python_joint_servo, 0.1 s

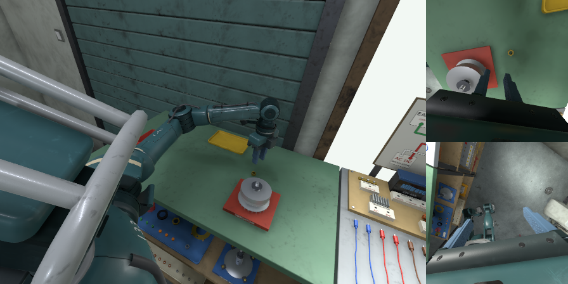R joints -15 134 38 94 -46 101 -151, 384 -317 322, 0 0 -100, 0 -100 0, 110. L joints 98 59 -84 81 92 -104 140, 501 396 137, 0 0 -100, 88 48 0, 31. Torso joints 331. Base. Camera 202 -155 633, 17 80 -58, 98 -18 4
right.servo_j([-0.255, 2.331, 0.670, 1.633, -0.805, 1.767, -2.638])
right.gripper.move(0.110)
left.servo_j([1.714, 1.036, -1.461, 1.406, 1.606, -1.811, 2.448])
left.gripper.move(0.031)
torso.move(0.331)
base.move(0.000, 0.000, 0.000)

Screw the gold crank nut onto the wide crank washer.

left.servo_j([1.668, 1.040, -1.471, 1.305, 1.562, -1.758, 2.474])
